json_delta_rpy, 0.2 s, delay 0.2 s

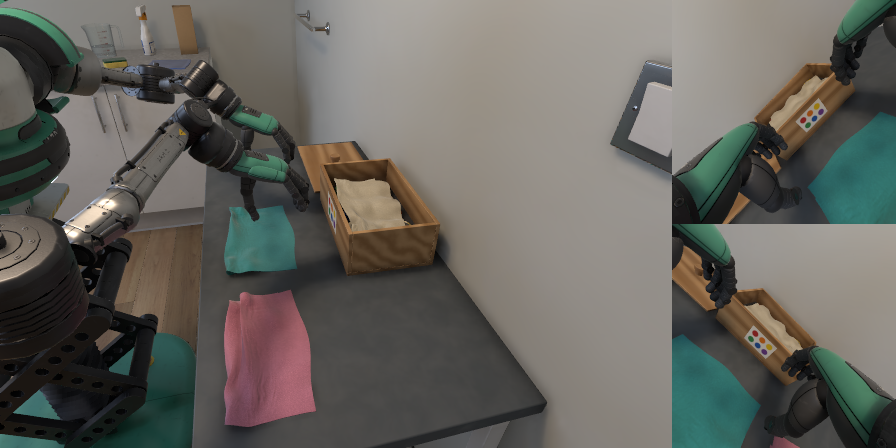R 501 -104 917, 14 -1 -99, 98 15 14, 68, tips 15 5 124, 21 89 125, 4 88 125, -13 89 121, -28 91 109. L 510 85 919, 15 0 -99, -96 24 -14, 57, tips 15 -11 124, 21 -83 125, 4 -83 125, -12 -84 122, -28 -86 109. Base. Camera 452 -741 1312, 21 80 -56, 97 -24 2

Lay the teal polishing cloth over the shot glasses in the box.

{"right": {"position": {"x": -26.2, "y": 2.8, "z": -16.9}, "rotation": {"roll": 0.0, "pitch": 1.3, "yaw": -0.5}}, "left": {"position": {"x": -24.4, "y": 2.8, "z": -16.6}, "rotation": {"roll": 0.2, "pitch": 1.3, "yaw": -0.6}}}
